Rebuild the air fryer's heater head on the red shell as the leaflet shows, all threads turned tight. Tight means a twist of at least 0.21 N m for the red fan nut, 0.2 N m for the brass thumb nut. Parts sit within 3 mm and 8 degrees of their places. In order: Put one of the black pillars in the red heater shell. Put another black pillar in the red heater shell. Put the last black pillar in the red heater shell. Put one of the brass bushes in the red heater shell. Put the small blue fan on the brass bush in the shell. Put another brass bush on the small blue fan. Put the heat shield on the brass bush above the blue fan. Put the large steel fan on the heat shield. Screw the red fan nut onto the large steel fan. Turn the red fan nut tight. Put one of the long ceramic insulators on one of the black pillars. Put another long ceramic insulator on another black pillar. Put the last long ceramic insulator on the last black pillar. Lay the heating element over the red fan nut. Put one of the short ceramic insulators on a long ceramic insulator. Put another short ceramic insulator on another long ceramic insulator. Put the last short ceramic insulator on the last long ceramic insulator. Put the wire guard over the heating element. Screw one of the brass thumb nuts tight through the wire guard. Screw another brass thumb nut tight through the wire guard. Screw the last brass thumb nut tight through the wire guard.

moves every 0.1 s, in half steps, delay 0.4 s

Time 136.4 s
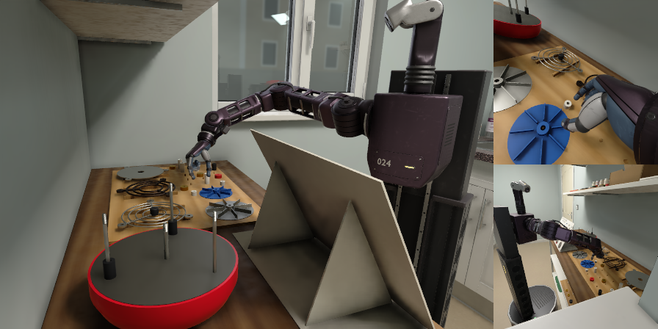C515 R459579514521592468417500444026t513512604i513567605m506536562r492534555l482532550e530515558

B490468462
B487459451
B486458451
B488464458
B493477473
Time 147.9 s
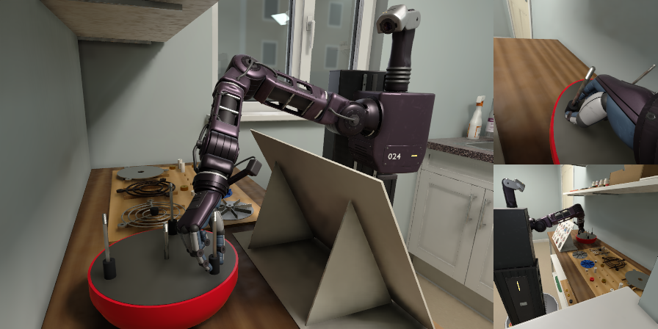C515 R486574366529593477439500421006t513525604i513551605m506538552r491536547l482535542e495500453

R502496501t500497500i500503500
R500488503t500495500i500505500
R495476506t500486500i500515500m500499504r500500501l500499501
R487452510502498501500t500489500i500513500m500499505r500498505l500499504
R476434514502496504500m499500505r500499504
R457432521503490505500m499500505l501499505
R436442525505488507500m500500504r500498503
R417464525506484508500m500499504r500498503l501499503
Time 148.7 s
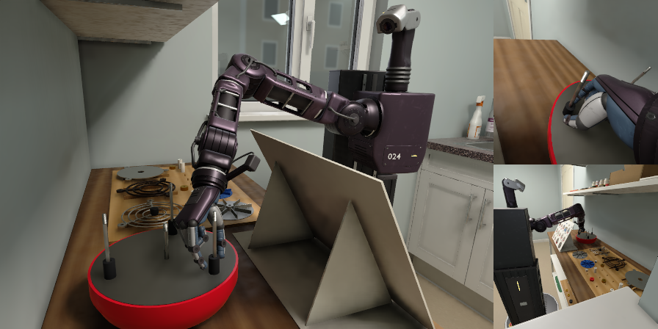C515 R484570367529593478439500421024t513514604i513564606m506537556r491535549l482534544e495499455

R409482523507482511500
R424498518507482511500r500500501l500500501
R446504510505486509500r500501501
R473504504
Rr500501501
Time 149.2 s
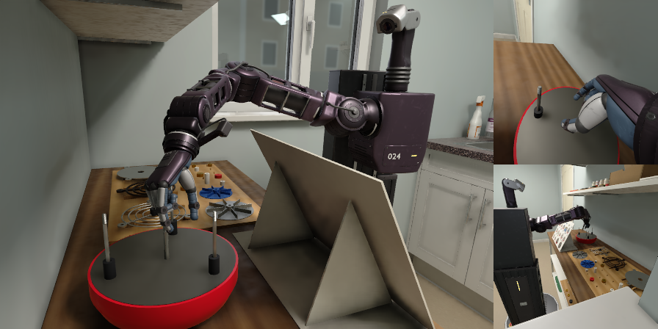C515 R468558373526595484448500415027t513511604i513567605m505537562r491533554l482532549e491506462

hold
hold
hold
R503500500
hold
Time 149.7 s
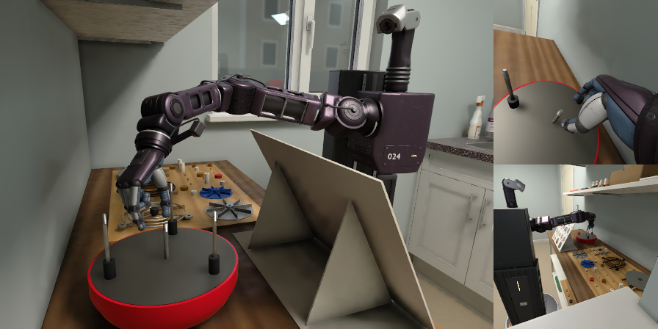C515 R460559374523597488453500412027t513511604i513567605m505537562r492534555l482533550e491511460

R504500498
hold
hold
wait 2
B500500497
B501501489
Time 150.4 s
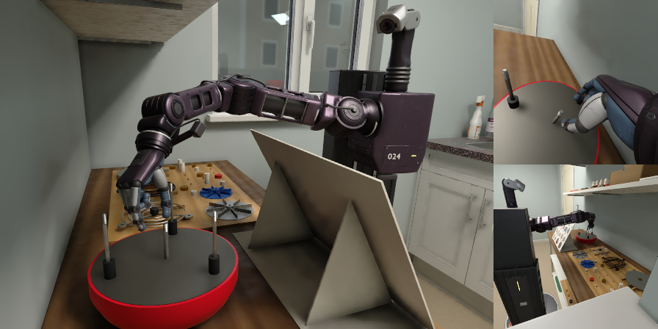C515 R460559374523597488453500412027t513511604i513567605m505537562r492534555l482533550e491511460

B501501479
B501501470
B501502462
B502503453
B503503446
B503503439
B503503434
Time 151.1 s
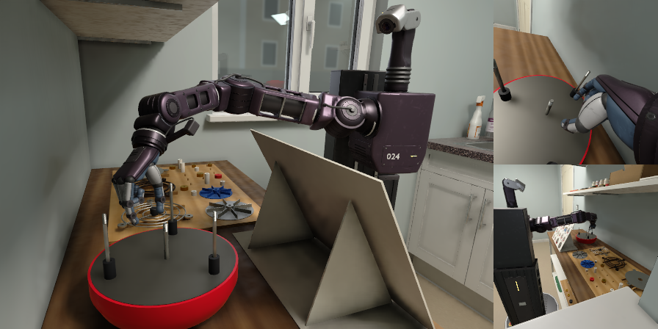C515 R453559383522597487448500415027t513511604i513567605m505537562r492534555l482533550e488511469

B503503427
B504503423
B504504418
B504504415
B504504413
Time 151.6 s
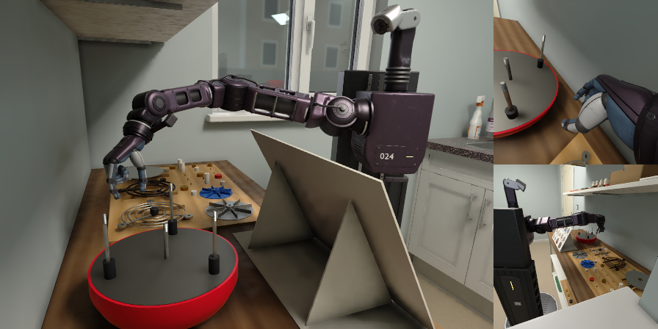C515 R434559415519597482431500428027t513511604i513567605m505537562r492534555l482533550e486511493

B504504413
B504504412
B504504413
B504504414
B504504417
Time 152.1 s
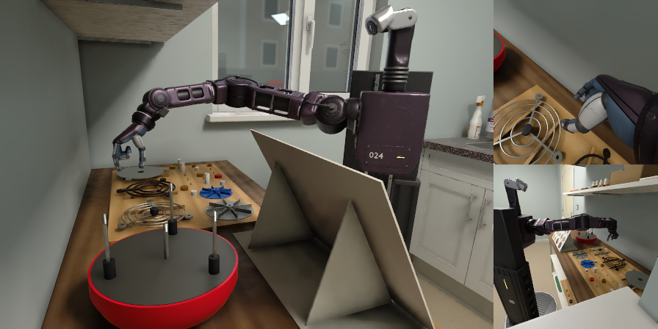C515 R418559467513597477413500451027t513511604i513567605m505537562r492534555l482533550e492511526

B503504420
B503504425
B503503430
B503503435
B503503443
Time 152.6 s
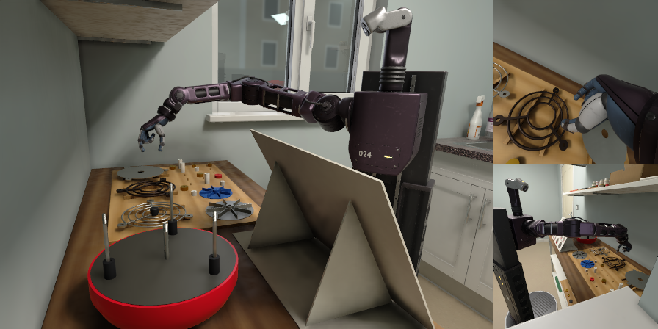C515 R419559522505597474402500479027t513511604i513567605m505537562r492534555l482533550e507511556

B502503450
R503498497 B502502457
B502501465
B502501473
B501501483
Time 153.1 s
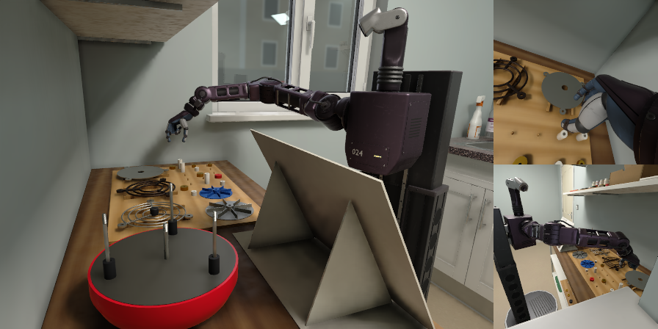C515 R431559562499597474400500503027t513511604i513567605m505537562r492534555l482533550e523511574

B500501492
hold
hold
hold
R503518501
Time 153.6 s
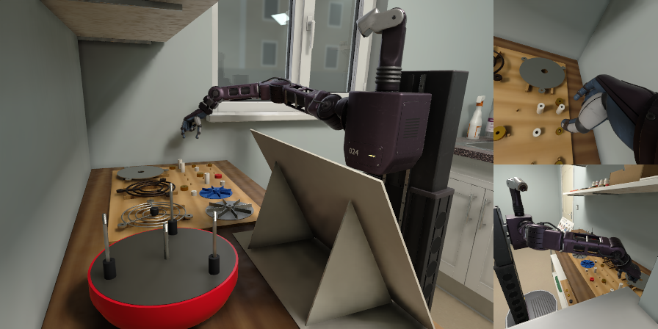C515 R439559578497597474401500513027t513511604i513567605m505537562r492534555l482533550e530511580

R504538502
R507566505500502500500
R508580507
R507578505
R504560502
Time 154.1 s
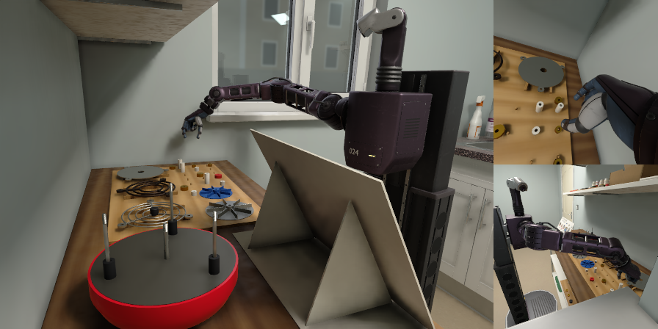C515 R439561578497597474401500513027t513511604i513567605m505537562r492534555l482533550e530512580

R501532502
hold
hold
hold
hold
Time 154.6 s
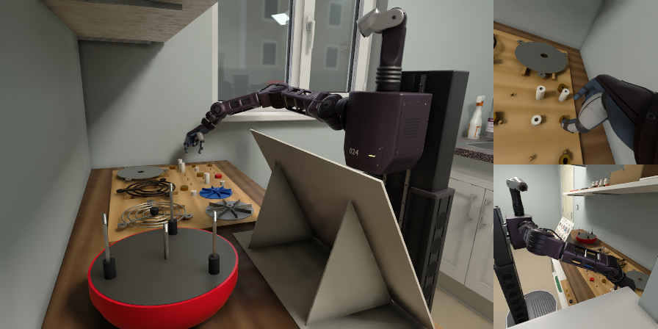C515 R440577580496596474401500514027t513511604i513567605m505537562r492534555l482533550e529517580

hold
R502498499
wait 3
R502516499t500505500i500495500
R502534499
R500548500i500495500
R499548498t500504500i500495500
R501540497i499495500
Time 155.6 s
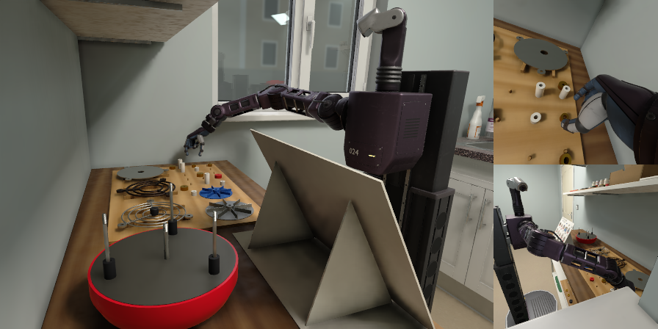C515 R441578580496597474401500514027t513512604i513567605m505537562r492534555l482533550e529517580

R501528497t499503500i499495500
R502514499t499503500i500495500
Rt500504500i501494500
Ri501494500
Rt500504500i500494500
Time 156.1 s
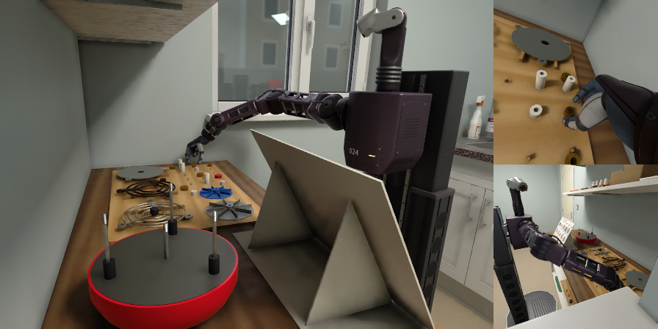C515 R440589581497597474401500514017t513518604i513558605m505536562r492534555l482533550e526522579

Rt500504500i500494500
Rt500504500i501494500
Rt500501500i501496499
Rt500506499i501492497m500500499r500500499l500500499
Rt501511497i502488495m500500497r500500497l501500498
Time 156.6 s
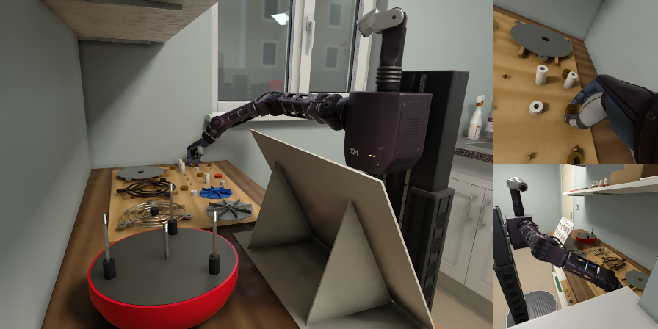C515 R440590581496597474401500514008t513523604i513551606m505536562r492534555l482533550e526523579

R502492496t501512497i502487495
R502484496t501513496i502486495m500500497l501500498
R501468495501502502500m500500497r500500498l501500498
R502454492r500500498
R503438477500504500500m500500497r500500498l500500498
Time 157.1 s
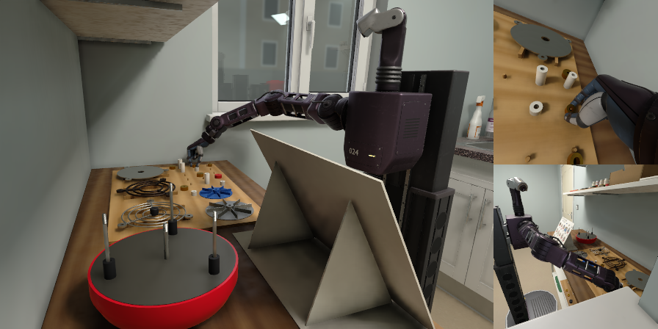C515 R440590581497597474401500514006t513524604i514548606m505537560r492534554l482533549e526523579

R504428459500508500500
R503424433500510500500m500500498r500500498l500500498
R503428417500512500500m500500498r500500498
R500434408499512498500e496440481
R497440403499512498500
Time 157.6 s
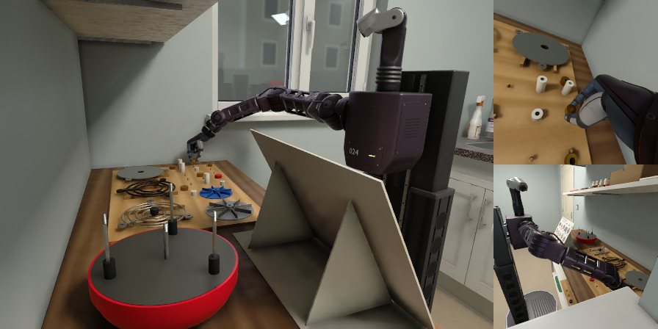C515 R441578577495597475401500517006t513524604i513548606m505537556r492534551l482533546e529515580

R495444399500512500500m500501498r500501499l500501499
R491448397498514501500
R490452395498514501500e470462460
R486456397497512499500e466462453
R485456395498512501500r500501499l500501500
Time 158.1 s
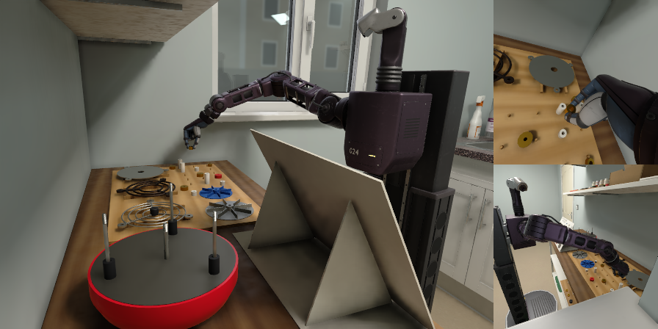C515 R440563556493597476403500526006t513524604i513548606m505537554r492534549l482533544e529500575

R485456395498512501500
R486458392498512501500
R490460395497512499500
R491466406500512500500
R496474426500512500500
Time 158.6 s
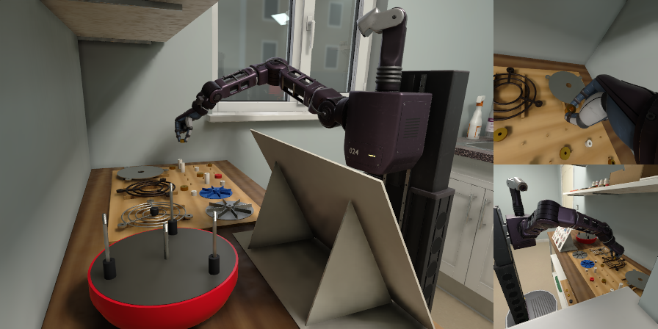C515 R437553533491597476407500536006t513524604i513548606m505538553r492535548l482534543e520490563

R499486454
R501494481
R501496495498500501500
R502498499
hold
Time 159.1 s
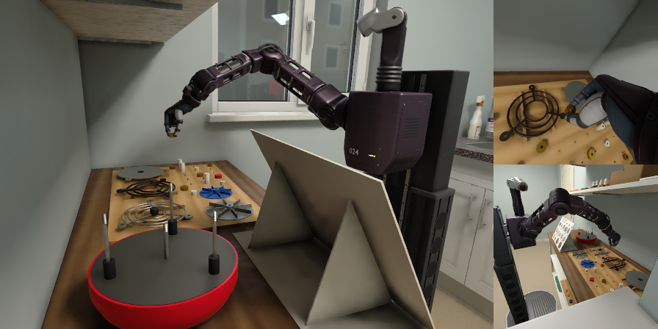C515 R434545511489597477411500545006t513524604i513548606m505538553r492535547l482535543e514482547

B500501502
B503507512
B506518529
B510530547
B511538559
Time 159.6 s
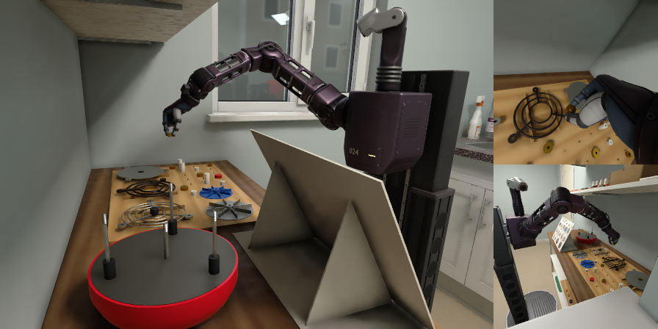C515 R434545510488597477411500545006t513524604i513548606m505538553r492535547l482535543e514481546

B512540564
R502498499 B511536558
B509528545
B505516526
B503508514
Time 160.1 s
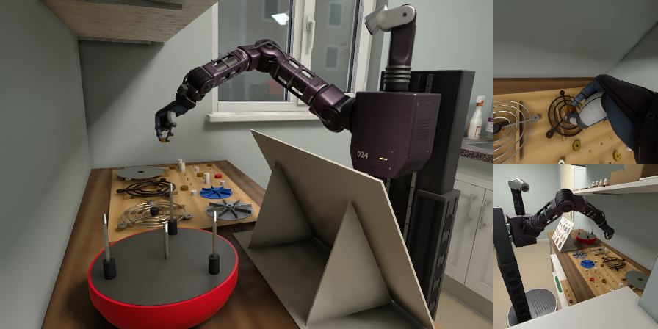C515 R437545473492597475405500532006t513524604i513548606m505538553r492535547l482535543e511481516

B506510518
B512519535
B518529553
B521534561
B522535561
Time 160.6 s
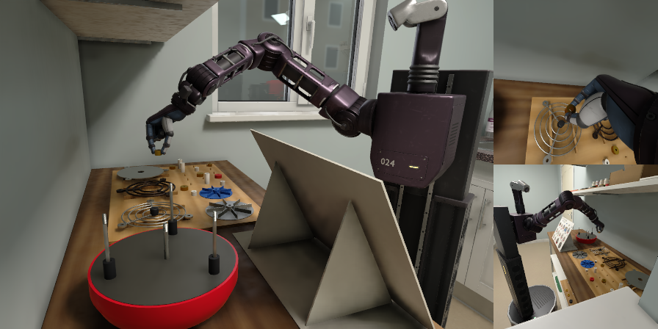C515 R443545443495597474402500521006t513524604i513548606m505538553r492535547l482535543e511482497

B519531554
B513522539
B506510518
Rt502513496i502487495r499501499l500501499
hold
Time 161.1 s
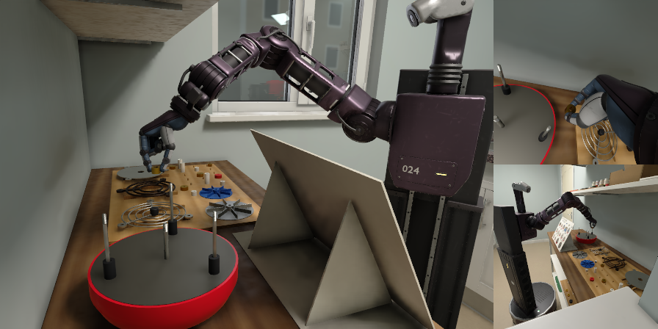C515 R457545393499597474400500502006t513524604i513548606m505538553r492535547l482535543e513481458

hold
hold
hold
hold
hold
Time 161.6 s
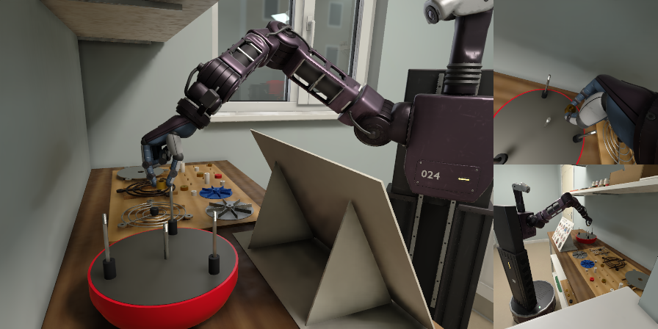C515 R461545383501596474400500497006t513524604i513548606m505538553r491536547l482535542e514482452

R512504484
R521514467
R523534463e489516470
R515552476e481530481
R506556490
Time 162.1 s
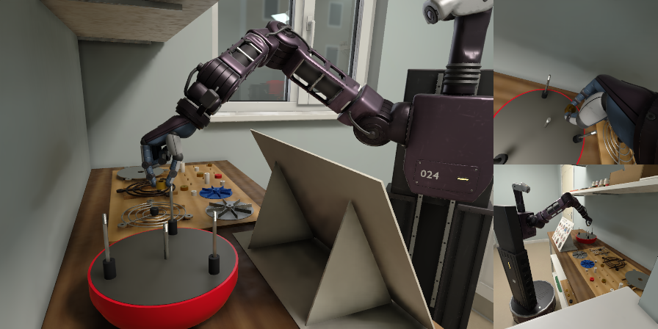C515 R461545382501597474400500497006t513524604i513548606m505538553r491536547l481536542e514481451

R500550500
R500532502
R498520502
R500516500
R502520500
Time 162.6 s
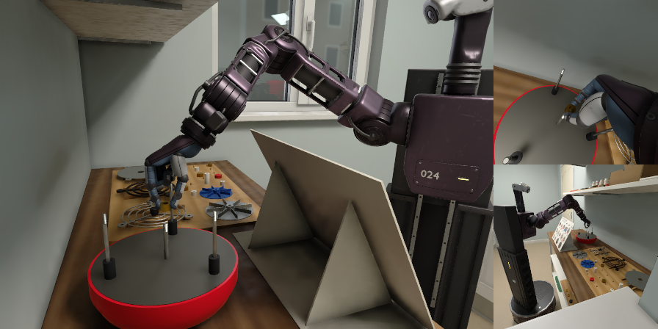C515 R464555376501597474400500497006t513524604i513548606m505538553r491536547l481536542e512486445

R504536500
R504554502
R504564500
R502562500
R502544500
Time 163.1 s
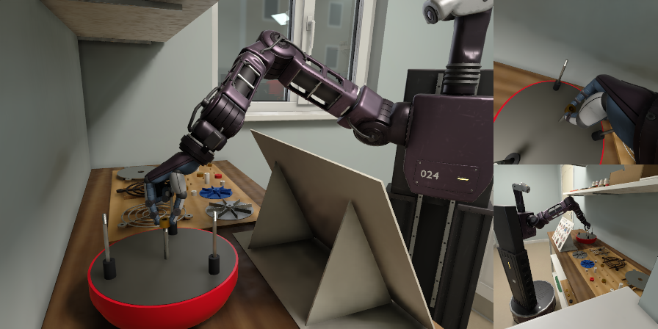C515 R464561376501597474400500497006t514524604i513548606m505538553r491536547l481536542e510489444

R502526500
hold
R502502502
hold
hold
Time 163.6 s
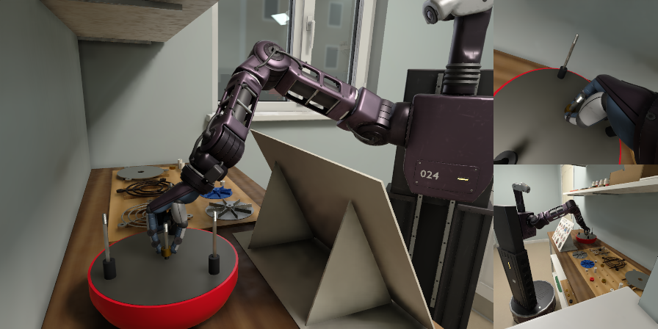C515 R464574376501597474400500497006t514524604i513548606m505538553r491536547l481536542e508495440

hold
hold
Rt500513497
R502500502
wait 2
Rt500507498i501493498
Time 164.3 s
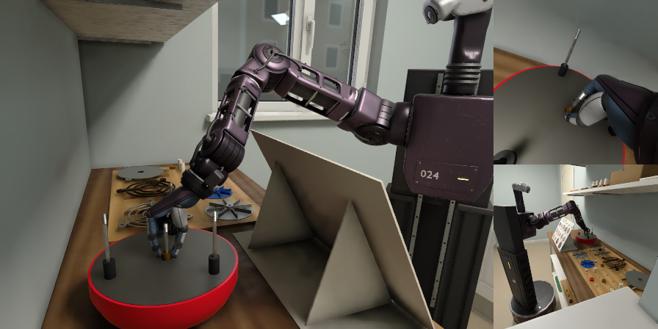C515 R464575376501597474400500497006t514524604i513548606m505538553r491536547l481536542e508495440

R502498502t500500499i500499500
Rt500498500i500502500
R502494502t500496500i500504500
R504484504t499490500i499514499m500500502r500500501l500500501
R504470508t499483500i499521499m500497504r500498505l501498503
R504444512t499490500i499516499m500500504r500499504l500499503
R504418516t500496500i500508500m500500505r500499506l501498504
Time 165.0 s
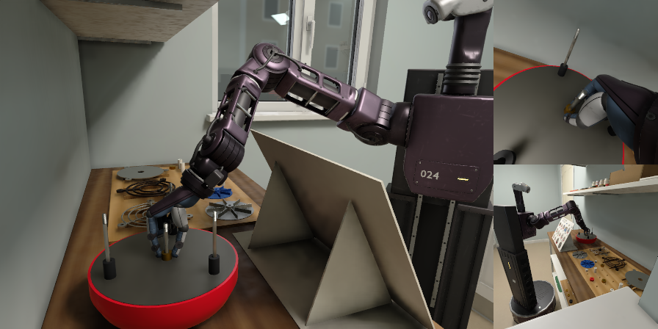C515 R464575376501597474400500497010t514521604i513550606m505538552r491536547l481536542e508495441

R511398522m500500505l500499502
R515390532502502500500t500501500m500500505r500499504l500500501e528450553
R517398550m500500503r500500502l500500501e528458569
R520410569502502498500e526470585
R519434591r500500501l500500501e523490605
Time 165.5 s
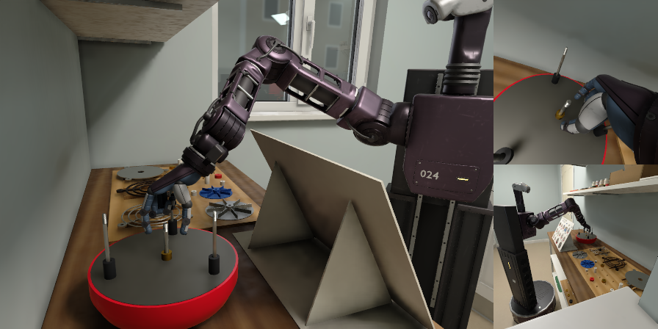C515 R465560379501596474400500497032t513509605i512570605m505537559r491534553l482533547e510488449

R515454606500502498500l500500501e525504613
R511478614l501500501e527516613
R509492616502502498500l501500501e535518607
R505504618e543514599
R503512618l500500501e553508587
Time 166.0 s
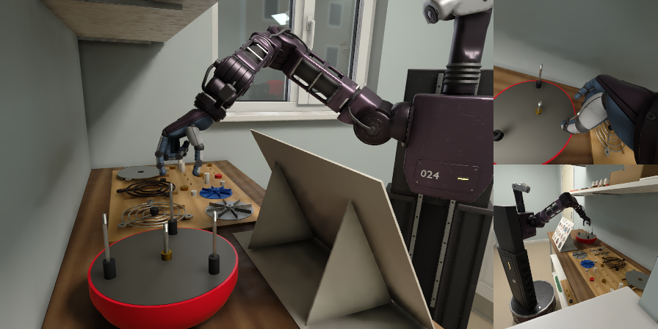C515 R468541397501597474400501499031t513509605i512569605m505537562r491534556l481533548e517482470

R501520620502502500500e558502576
R499524620
R499528616504502500500
R499532614504502500500
R499536612
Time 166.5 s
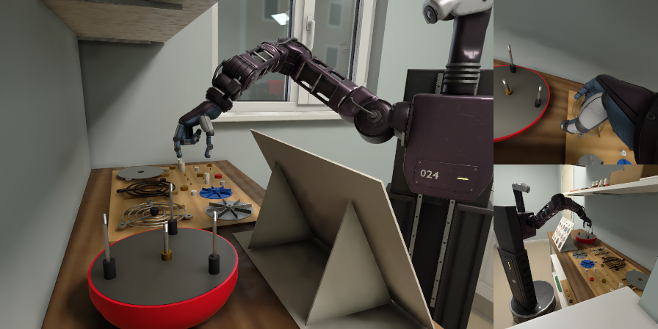C515 R469542426502597474400502500031t513509605i512569605m505537562r491534556l482533549e528485494

R499538612502502500500
R501542610502502500500
R501544610504502502500
R503546606504504502500
R505550604
